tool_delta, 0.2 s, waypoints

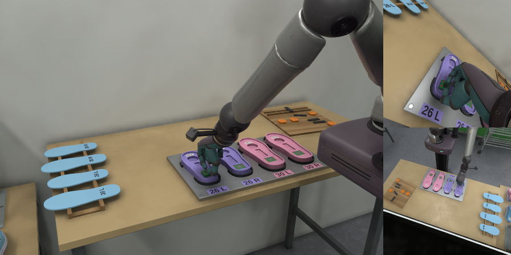R 42 520 887, 0 100 0, -40 0 92, 7, tips 18 30 107, 18 60 109, 6 43 74, -10 40 66, -22 39 60. Base. Camera 555, 0 40 92, 100 1 0

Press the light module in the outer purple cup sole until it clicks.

R500501500500500500495t500504500i500498500m500500500r500500500l500500500 B500500500
